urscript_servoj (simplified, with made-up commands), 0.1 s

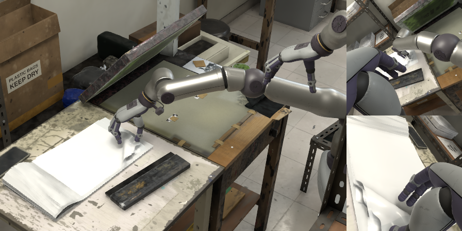R joints -1 66 36 -20 41 3, 782 -267 50, 1 4 -100, 100 5 1, 44, tips 16 21 137, 25 81 138, 5 82 138, -15 82 134. L joints -66 10 92 -31 67 39, 317 -48 426, 0 0 -100, -86 51 0, 106, tips 17 12 136, 28 -115 137, 5 -116 138, -18 -116 134. Camera 771 1292 1321, -7 -80 -60, -100 6 4
right: servoj([-0.0125, 1.1605, 0.6324, -0.3506, 0.7101, 0.0487])
right: rq_move(148)
right: set_thumb([0.016, 0.021, 0.137])
right: set_index([0.025, 0.081, 0.138])
right: set_middle([0.005, 0.082, 0.138])
right: set_ring([-0.015, 0.082, 0.134])
left: servoj([-1.1593, 0.1681, 1.6006, -0.5327, 1.1762, 0.6847])
left: rq_move(0)
left: set_thumb([0.017, 0.012, 0.136])
left: set_index([0.028, -0.115, 0.137])
left: set_middle([0.005, -0.116, 0.138])
left: set_ring([-0.018, -0.116, 0.134])

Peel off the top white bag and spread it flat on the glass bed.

right: servoj([-0.0120, 1.1478, 0.6792, -0.3648, 0.6778, 0.0676])
right: rq_move(160)
right: set_thumb([0.016, 0.022, 0.137])
right: set_index([0.025, 0.078, 0.138])
right: set_middle([0.005, 0.080, 0.138])
right: set_ring([-0.015, 0.078, 0.134])
